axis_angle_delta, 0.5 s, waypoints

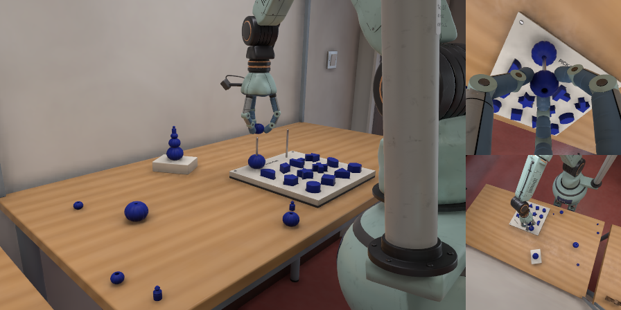R 448 -165 136, 0 0 -100, 5 -100 0, 29, tips 0 -21 146, 20 12 146, -20 12 146. Base. Camera -219 616 365, 67 -69 -29, -72 -70 0

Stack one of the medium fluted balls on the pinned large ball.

position: 0.2 0.1 -1.7; gripper: 1.4; thumb: 0.0 0.7 -0.3; index: -1.1 -0.6 -0.4; middle: 0.9 -0.5 -0.4
